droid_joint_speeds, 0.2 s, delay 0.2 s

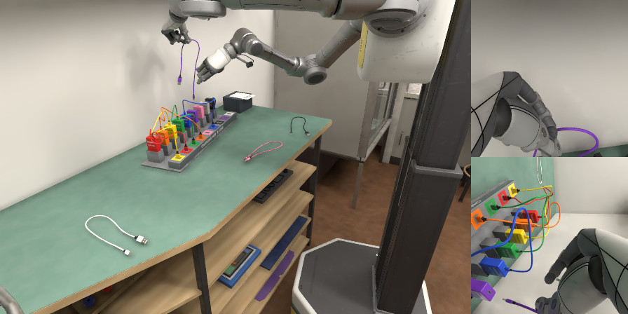R joints 31 29 -30 111 31 -60 -48, 718 -125 1061, 75 -11 -65, 14 99 0, 11, tips 15 31 134, 16 70 136, 7 47 80, -11 43 71. L joints 89 33 -81 84 66 -39 88, 775 -114 1207, -7 -57 -82, -99 12 0, 0, tips 19 -46 123, 20 -55 124, 7 -49 68, -11 -47 60. Torso joints 848. Base. Camera 151 986 1373, 32 -82 -48, -94 -34 -4

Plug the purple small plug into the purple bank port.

[0.00, 0.00, 0.00, 0.00, 0.00, 0.00, 0.00, 0.89, 0.000, 0.000, 0.000, 0.000, 0.000, 0.000, 0.000, 0.000, 0.000, 0.000, 0.000, 0.000, -0.01, 0.01, 0.00, 0.02, -0.01, 0.00, 0.00, 1.00, 0.000, 0.000, 0.000, 0.000, 0.000, 0.000, 0.000, 0.000, 0.000, 0.000, 0.000, 0.000, 0.000, 0.000, 0.000, 0.00]
